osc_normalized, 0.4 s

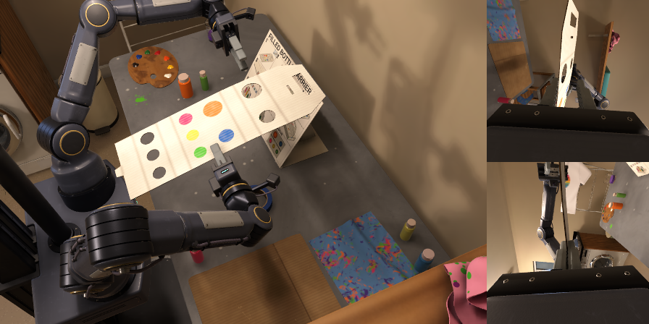R 420 -74 448, 0 100 0, 19 0 -98, 1. L 576 137 501, 1 -98 -22, -9 -22 97, 32. Base. Camera 298 -717 1250, 17 58 -80, 93 -37 -8

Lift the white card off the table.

[0.002, 0.001, 0.037, 0.004, -0.008, 0.000, 1.00, 0.038, -0.207, -0.093, -0.278, -0.033, -0.023, 0.42, 0.000, 0.000, 0.000]
